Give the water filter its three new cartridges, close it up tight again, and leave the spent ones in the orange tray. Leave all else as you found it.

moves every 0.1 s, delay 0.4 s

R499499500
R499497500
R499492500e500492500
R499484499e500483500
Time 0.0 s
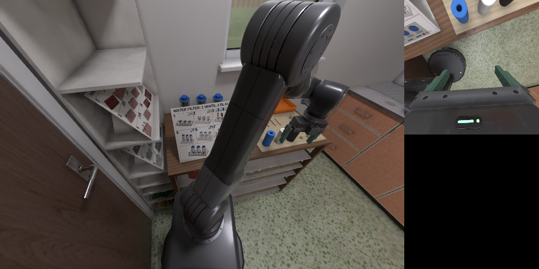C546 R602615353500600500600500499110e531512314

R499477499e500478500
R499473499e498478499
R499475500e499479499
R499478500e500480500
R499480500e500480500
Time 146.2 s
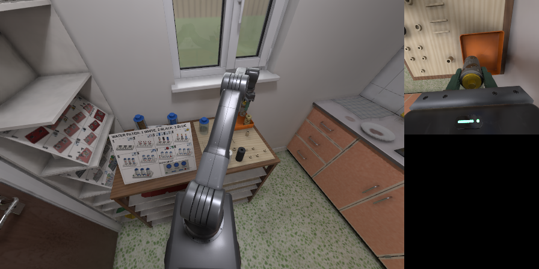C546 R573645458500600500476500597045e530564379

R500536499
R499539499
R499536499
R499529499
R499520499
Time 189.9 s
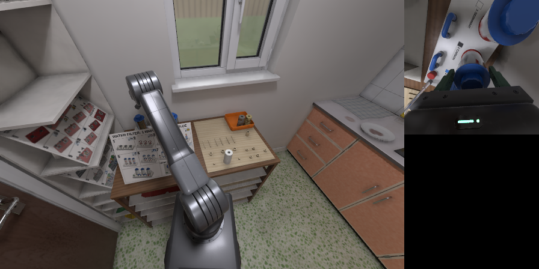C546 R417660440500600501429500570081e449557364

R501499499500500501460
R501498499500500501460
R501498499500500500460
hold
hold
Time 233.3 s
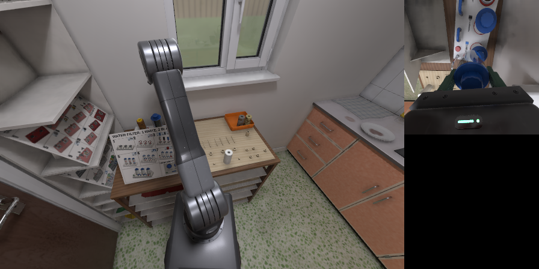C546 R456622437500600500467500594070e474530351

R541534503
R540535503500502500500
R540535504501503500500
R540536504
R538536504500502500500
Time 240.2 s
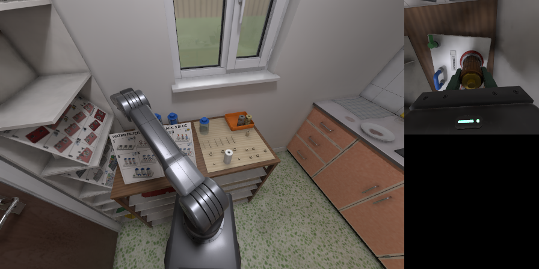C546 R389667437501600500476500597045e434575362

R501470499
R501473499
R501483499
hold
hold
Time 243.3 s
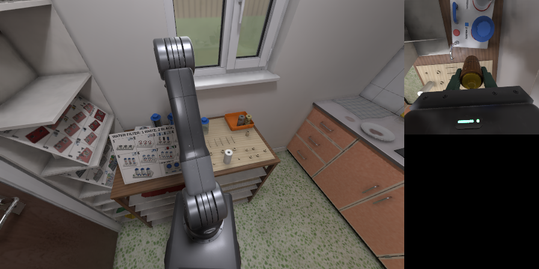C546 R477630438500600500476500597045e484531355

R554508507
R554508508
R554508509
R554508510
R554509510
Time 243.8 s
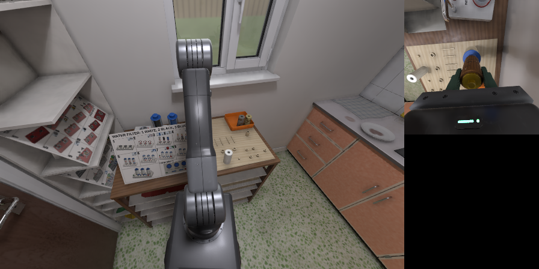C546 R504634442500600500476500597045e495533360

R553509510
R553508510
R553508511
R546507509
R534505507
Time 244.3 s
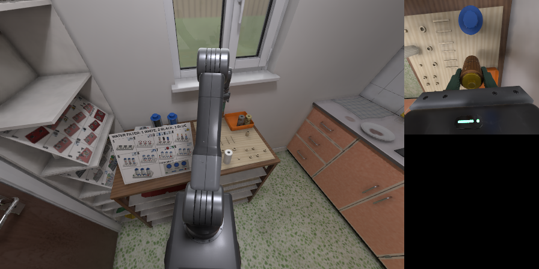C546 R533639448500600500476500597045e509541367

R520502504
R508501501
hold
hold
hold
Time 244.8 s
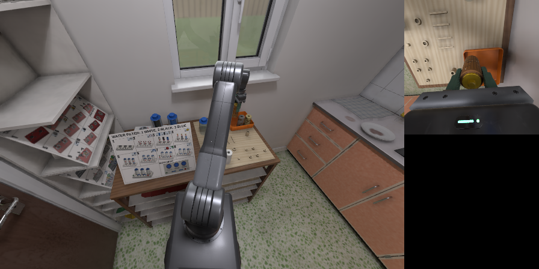C546 R560644454500600500476500597045e523554375

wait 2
R497498499
R497498500
hold
R499499499
hold
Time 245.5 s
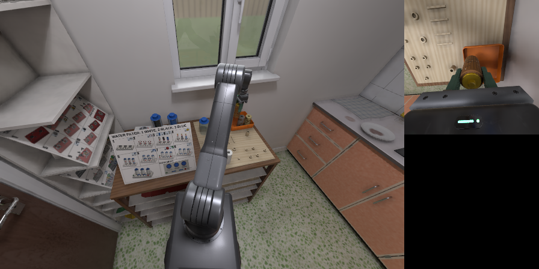C546 R561645454500600500476500597045e523554375

R499499499
R499506499
R499517499
R499528499
R499535500
R499538499
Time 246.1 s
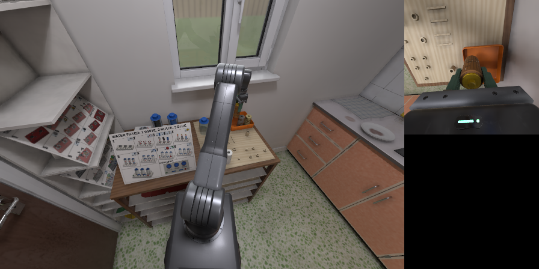C546 R560645455500600500476500597045e523554375

R500539499
R500532499
R499523499
R499515499
R499511499
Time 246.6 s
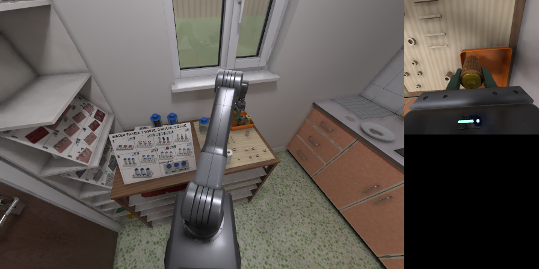C546 R560663454500600500476500597045e524561379

R500506499
hold
hold
R499501499500500500514
R499501499500500500511
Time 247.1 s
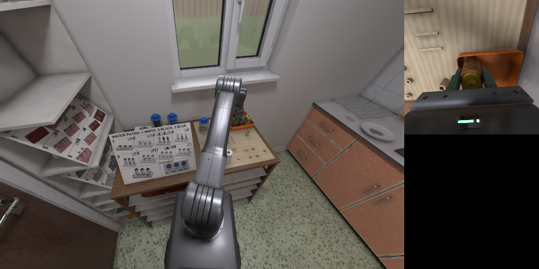C546 R560674455500600500476500597045e525568382

hold
hold
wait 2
R500494499
R499484499
R499475499
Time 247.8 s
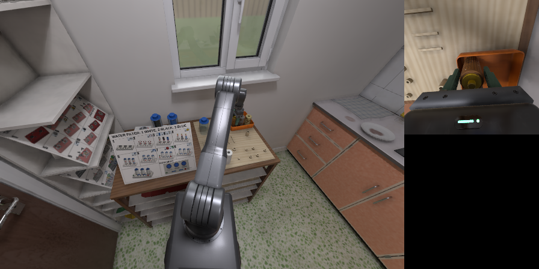C546 R560674455500600500476500597056e525568382

R499473499
R499477499
R499487499
hold
R499499499
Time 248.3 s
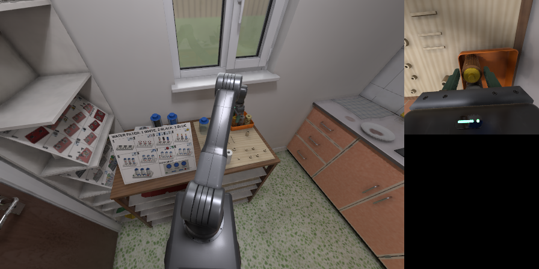C546 R560666455500600500476500597056e524563380

R499499499500500500503
hold
R499499499500500500460
R500499499500500500460
R500499499500500500460
R499499499500500500460
R499499499500500500460
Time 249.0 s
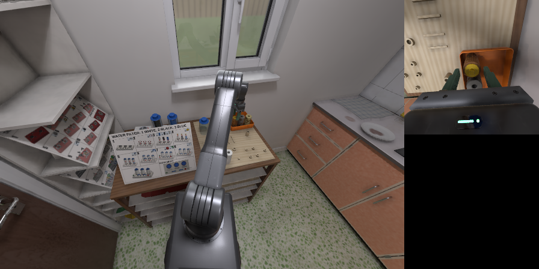C546 R560662454500600500476500597059e524562379

R499499499500500500477
hold
hold
hold
hold
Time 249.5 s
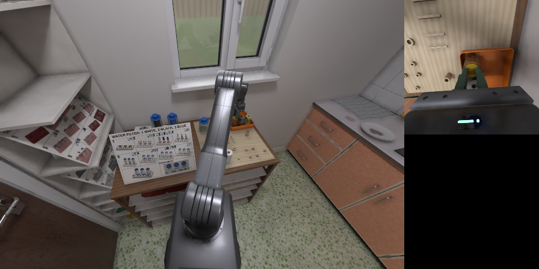C546 R560662454500600500476500597019e524562379

R500497499
R500491499
R499485499
R499484499
R499487499
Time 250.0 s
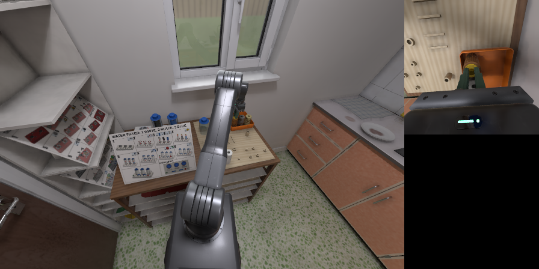C546 R560662454500600500476500597012e524562379

R499493499
R499497499
hold
hold
R496498488
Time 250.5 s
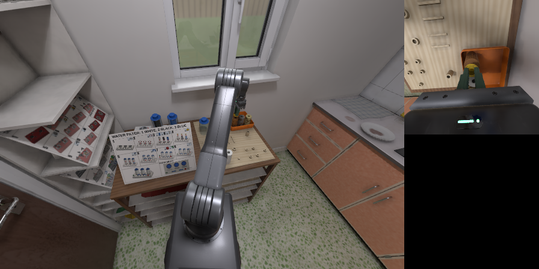C546 R560656455500600500476500597012e524559378

R493498475
R489496462
R486496452
R484496448
R484497447
R484497447
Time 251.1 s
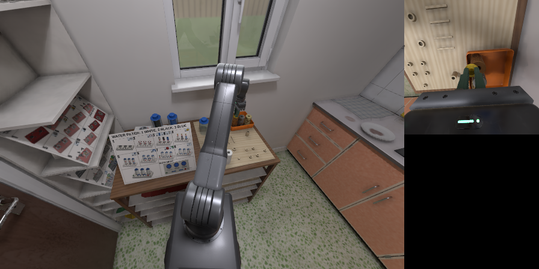C546 R558655445500600500476500597012e522550372

R484496447
R484496448
R484497448500500500500
R484497447
R484496447
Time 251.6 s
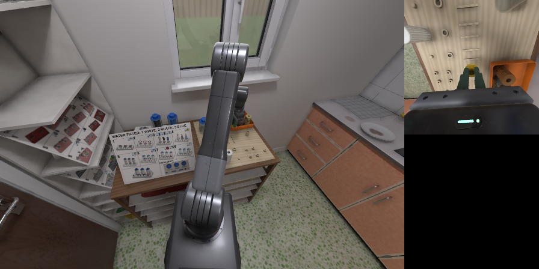C546 R550654417500600500476500597012e518532356

R484496448
R485497450
R488498460
R492498472
R496499486
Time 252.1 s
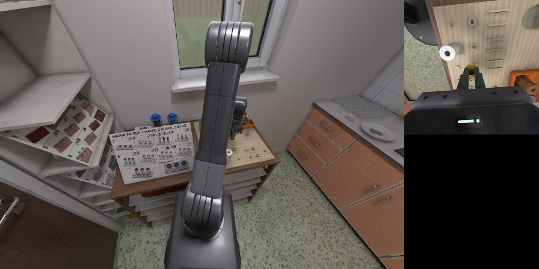C546 R542652391500600501476499597012e514521343

hold
hold
hold
R500499499
hold
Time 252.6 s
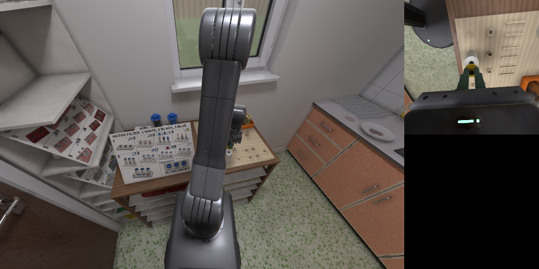C546 R538652376500600500476500597012e511515333

hold
R501500499
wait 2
R499499499
hold
R499505499
R499517499
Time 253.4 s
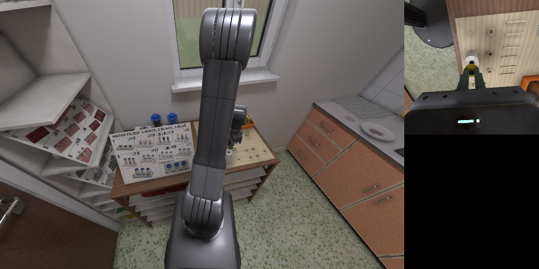C546 R538652376500600500476500597012e512515333

R499522500
R499520500
R499515499
R500511498
R500507499
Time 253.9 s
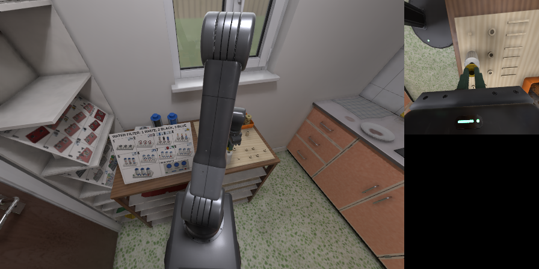C546 R538658376500600500476500597012e513518338

hold
R499500499
hold
hold
R500500499500500500540
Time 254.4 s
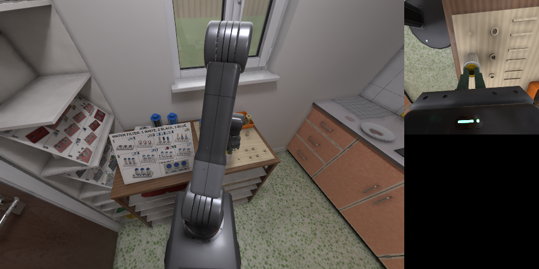C546 R538663375500600500476500597012e514521343

R500500499500500500540
R500500499500500500540
R500500499500500500540
R499499499500500500533
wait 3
R500500500
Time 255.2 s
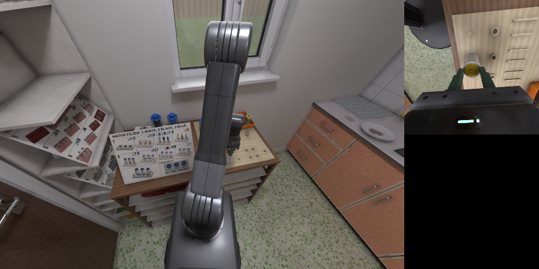C546 R538664375500600500476500597052e514521343

hold
hold
hold
R500511499
R500523499
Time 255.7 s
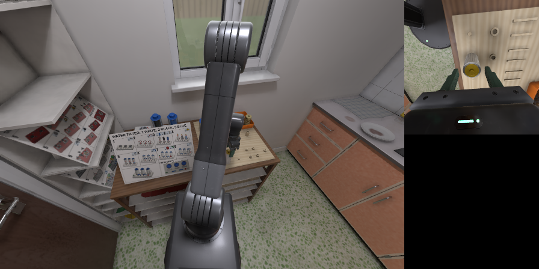C546 R538663376500600500476500597062e514521343

R500526499
R499521499
R499511499
hold
hold
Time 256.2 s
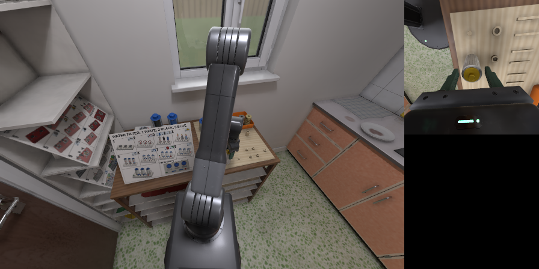C546 R538671375500600500476500597062e516526350

R500499499500500500460
R500500499500500500460
R500500499500500500460
R499499499500500499460
R499498499500500499490
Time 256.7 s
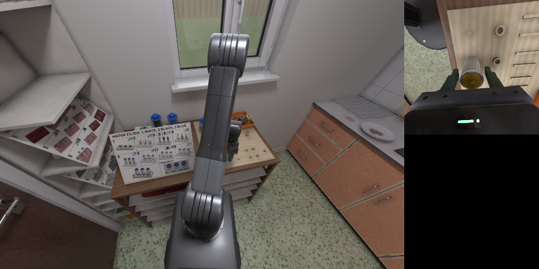C546 R538674375500600500476500597062e516528353

R499490499500500500490
R500482499501500500490
R500479499501500500500
R500480499
R500488500
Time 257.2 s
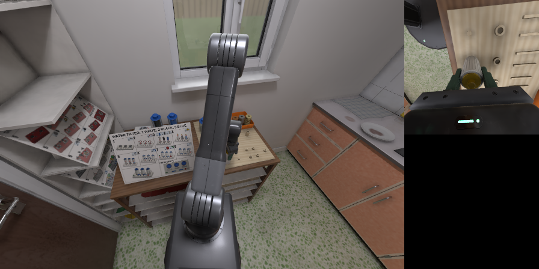C546 R538674375500600500476500597046e516528353

hold
hold
hold
hold
hold
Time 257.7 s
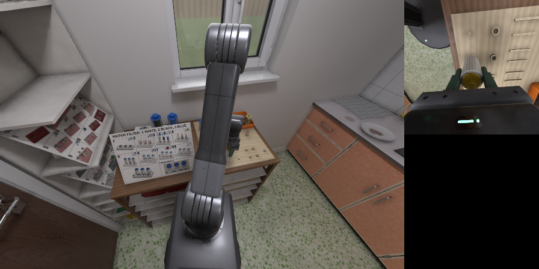C546 R538665376500600500476500597046e514522345

R492493506
R483487514
R473481523
R467478529
R464475532
R463475532
R462475531
